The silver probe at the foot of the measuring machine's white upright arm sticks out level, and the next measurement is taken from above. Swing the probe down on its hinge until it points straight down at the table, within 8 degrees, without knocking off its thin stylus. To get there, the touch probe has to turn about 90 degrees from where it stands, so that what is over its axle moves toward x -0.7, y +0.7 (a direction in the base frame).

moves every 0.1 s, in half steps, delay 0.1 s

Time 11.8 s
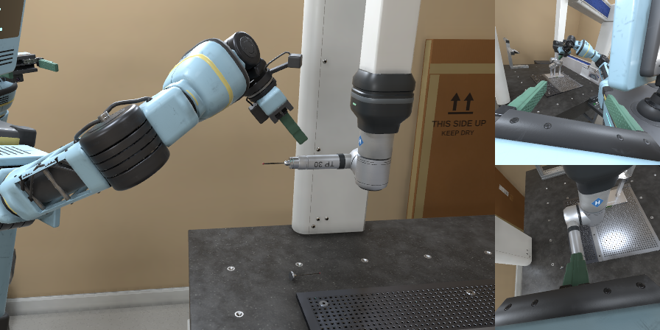C520 R531564468564577509514500401000e458547401 L367540531581508442442503419110e293602591

R504536502e510524495
R502538502500498500500
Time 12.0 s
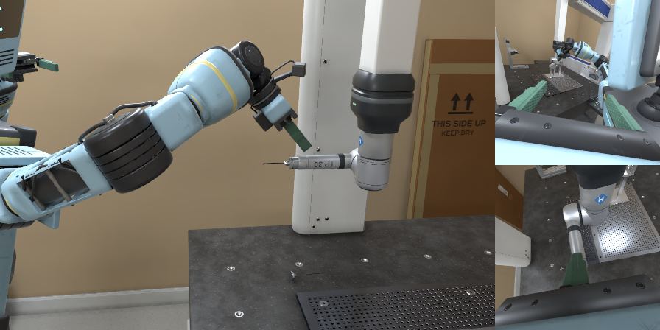C520 R533568468564576509514500401000e459549401 L367540531581508442442503419110e293601591

R502542502500498498500
R504560500500500498500
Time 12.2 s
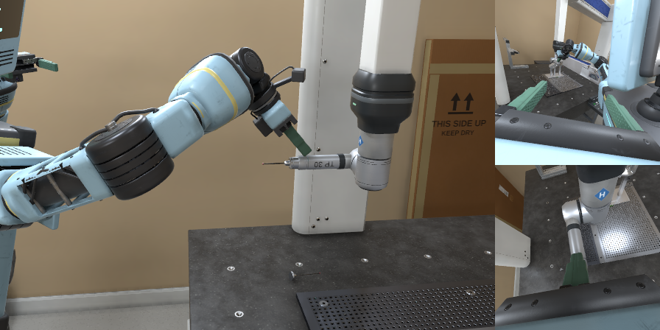C520 R533569468565576509514500401000e460551400 L367540531581508442442503419110e293601591

R508576501500500500500
R514586501500500500500
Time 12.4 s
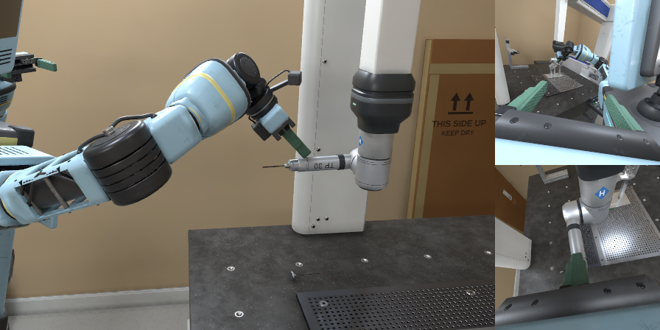C520 R532571468568572510514500401000e460553398 L366540531581507442442503419110e293602591

R520590500498500500500
R526592501498500500500
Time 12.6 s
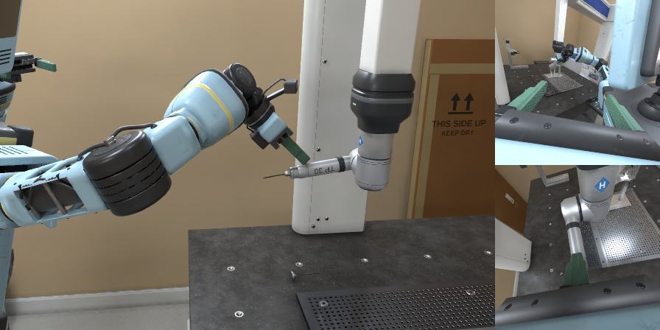C520 R532575468571569511514501401000e461556396 L366540531581507442442503419110e293602591

R534592501500500500500
R540590502500500502500
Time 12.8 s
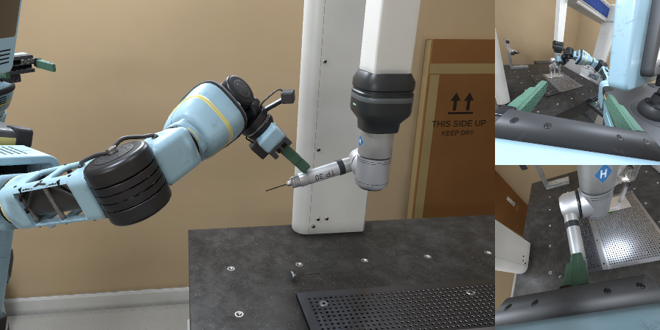C520 R533579469574567511514500401000e461560395 L365540531581507442442503419110e293602591

R546588501500500500500
R553584503500500498500
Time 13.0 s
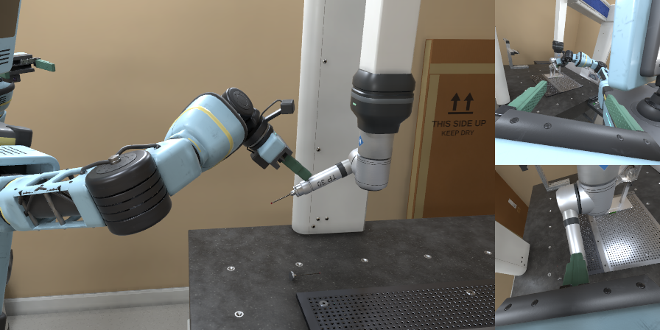C520 R534583469575565511514501401000e462562395 L365540531581507442442503419110e293602591

R557578504500500498500
R559570504500500498500
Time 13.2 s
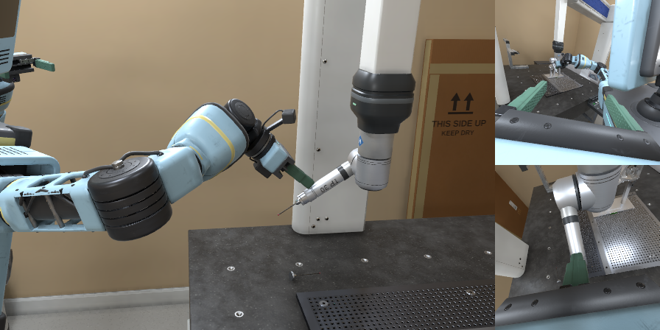C520 R536589469577563512515500401000e463565394 L365540531581507442442503419110e293602591

R561562504500500498500
R559556504500500496500
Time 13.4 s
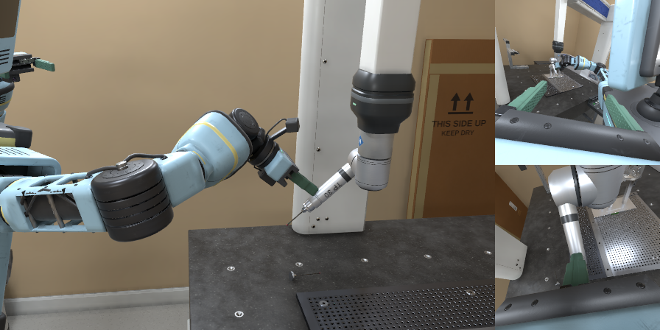C520 R539592469578562512515500401000e463565395 L365540531581507442442503419110e293602591

R559548504501500494500
R559542504501500494500
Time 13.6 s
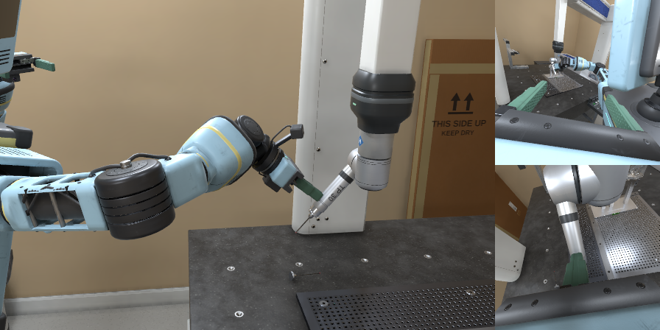C520 R542595470578561512515500401000e464565396 L365540531581507442442503419110e294602591

R561540504500500496500
R563536504500500496500
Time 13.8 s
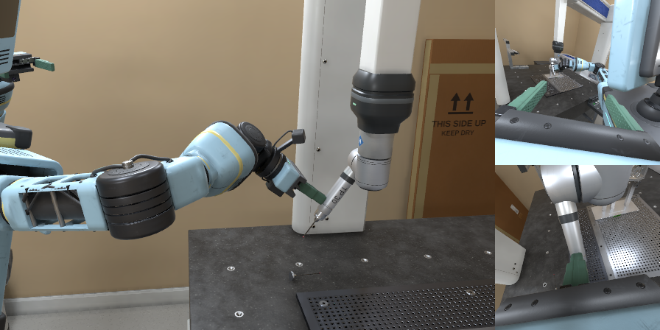C520 R543597470580559512515500401000e464566397 L365540531581507442442503419110e294602591

R563534504501502494500
R563530504501502494500
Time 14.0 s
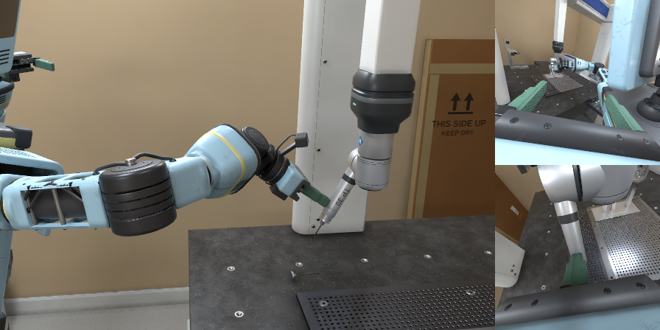C520 R546599471581558512515500401000e464565398 L365540531581507442442503419110e294601591

R563526504500500496500
R561522504500500496500
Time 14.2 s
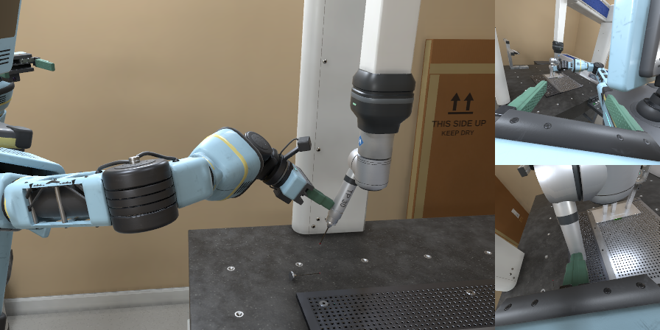C520 R548600471582556512514500401000e465565399 L365540531581507442442503419110e294601591

R561518504501500494500
R559516504501500494500
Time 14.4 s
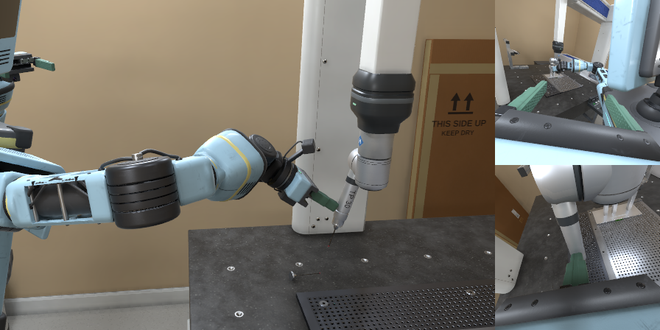C520 R550601471583555512515500401000e465564401 L365540531581507442442503419110e294601591

R557512504499500494500
R555510505499500494500
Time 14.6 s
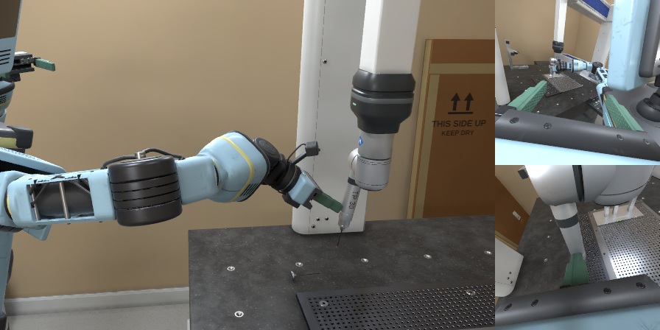C520 R553602471584554513515500401000e466564402 L365540531581507442442503419110e294601591

R551508503501500494500
R545506504501502494500
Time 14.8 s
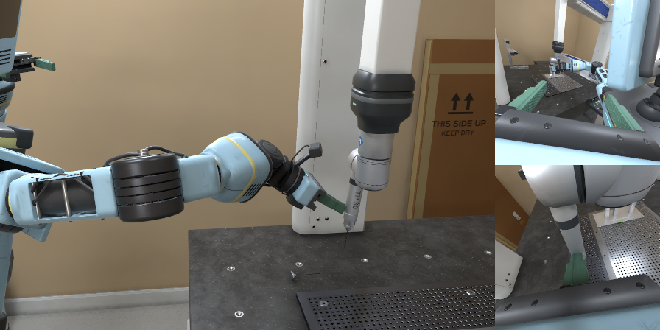C520 R555603472584553513515500401000e466563403 L365540531581507442442503419110e294601591

R538504502
hold
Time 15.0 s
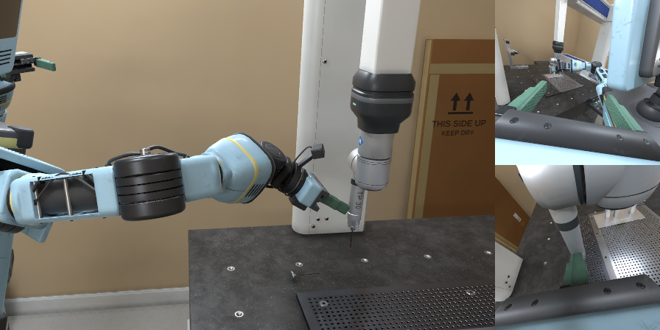C520 R557603472585552513514500401000e467563404 L366540531581507442442503419110e294601591

hold
hold
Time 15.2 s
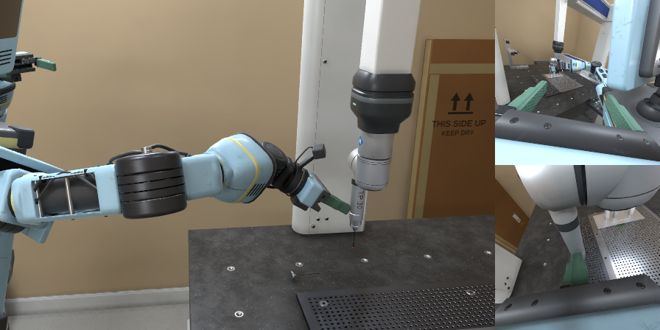C520 R558603472585551512514500401000e467563405 L366540531581507442442503419110e294601591

hold
R508502499500500500500
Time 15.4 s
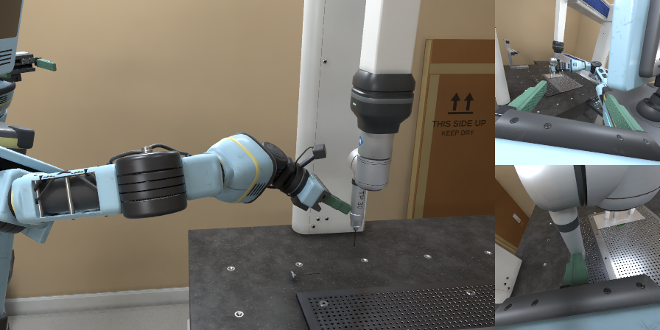C520 R558603472585551512514500401000e467563405 L366540531581507442442503419110e294601591

R485500495499500506540
R453496491497500512540
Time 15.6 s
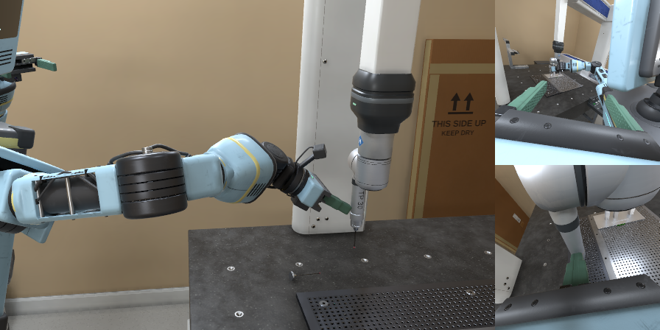C520 R558603472585552512514500401000e466563404 L366540531581507442442503419110e294601591

R423488490497500514540
R413478491498500516540
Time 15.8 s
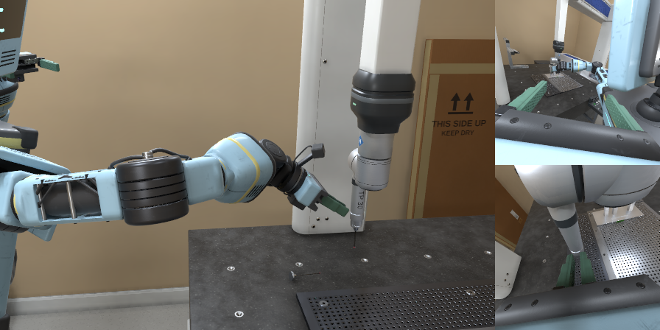C520 R554603471582556512514500401019e465564401 L368540531581508442442503419110e294601591

R419476490498500518540
R425470489496500520540
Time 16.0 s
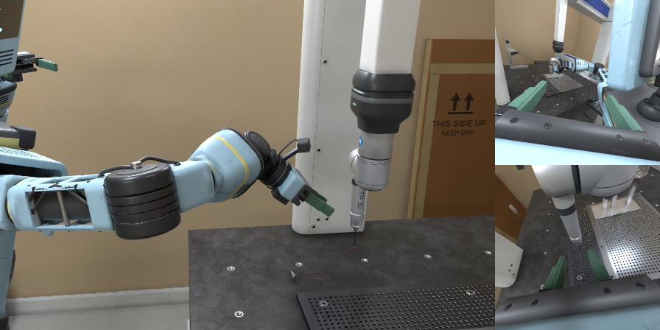C520 R546601470580559512515500401041e464566396 L367540531581507442442503419110e294601591

R429464489496500519540
R445464491497502514533e497502494
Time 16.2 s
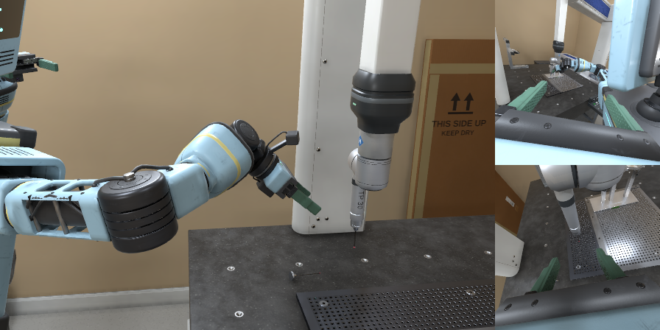C520 R536598469574566511515500401077e463568393 L367540531581508442442503419110e294601591

R465474495499502510500e498498496
R484490498499500506500
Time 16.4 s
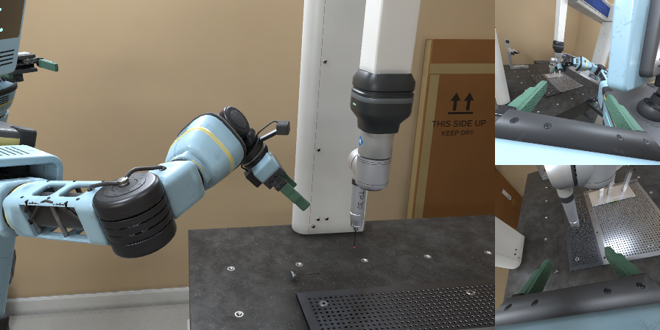C520 R530594468571569511515500401098e462569392 L367540531581508442442503419110e294601591

hold
hold
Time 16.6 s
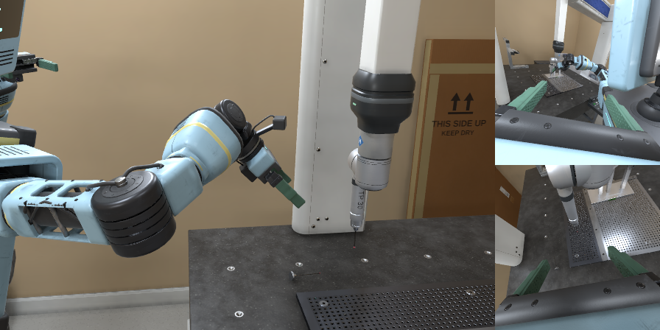C520 R527592468569572510514500401110e462569392 L367540531581508442442503419110e294602591

hold
hold
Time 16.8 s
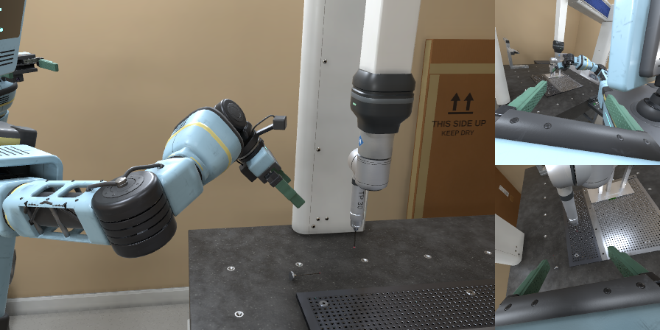C520 R527592468569572510515500401110e462568392 L367540531581508442442503419110e294601591

hold
hold
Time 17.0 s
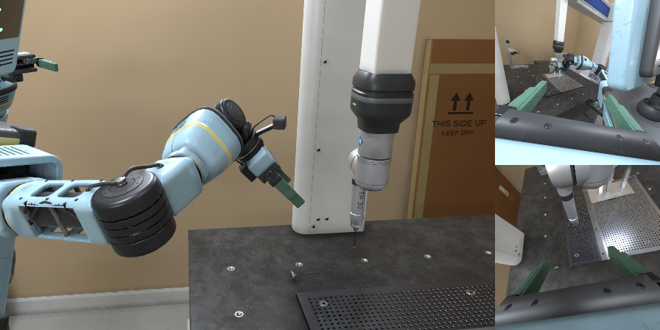C520 R527592468569572510515500401110e462568392 L367540531581508442442503419110e294601591

hold
hold
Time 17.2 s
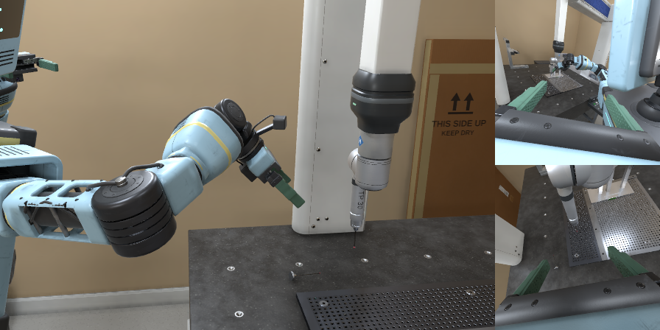C520 R527592468569572510515500401110e462568392 L367540531581508442442503419110e294601591

hold
hold
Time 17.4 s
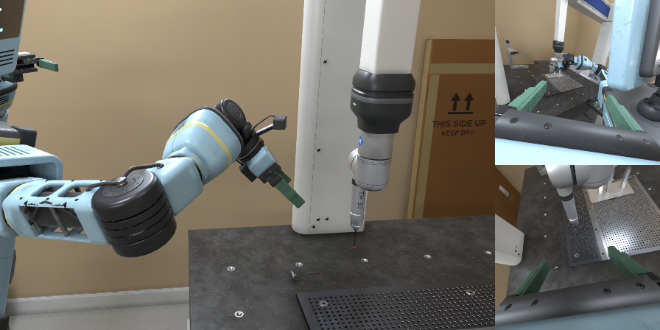C520 R527592468569572510514500401110e462568392 L367540531581508442442503419110e294601591

done
